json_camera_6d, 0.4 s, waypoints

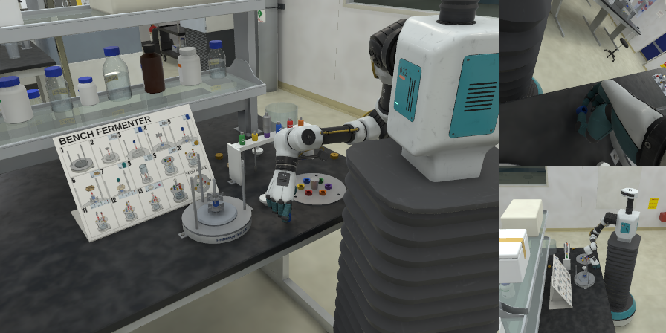R 106 149 1205, 3 89 46, -26 46 -85, 5, tips 17 32 107, 18 60 108, 7 45 63, -10 43 56, -22 42 51. Base. Camera 710, -4 -89 -46
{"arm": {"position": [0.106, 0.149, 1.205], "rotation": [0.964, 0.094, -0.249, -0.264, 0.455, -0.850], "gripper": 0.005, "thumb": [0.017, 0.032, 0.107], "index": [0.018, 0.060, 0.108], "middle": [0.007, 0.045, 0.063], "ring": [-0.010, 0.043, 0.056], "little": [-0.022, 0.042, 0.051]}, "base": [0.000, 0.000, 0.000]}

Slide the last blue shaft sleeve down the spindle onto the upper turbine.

{"arm": {"position": [0.104, 0.150, 1.207], "rotation": [0.964, 0.094, -0.250, -0.264, 0.456, -0.850], "gripper": 0.000, "thumb": [0.018, 0.038, 0.104], "index": [0.019, 0.053, 0.105], "middle": [0.007, 0.045, 0.063], "ring": [-0.010, 0.042, 0.057], "little": [-0.021, 0.041, 0.052]}, "base": [0.000, 0.000, 0.000]}
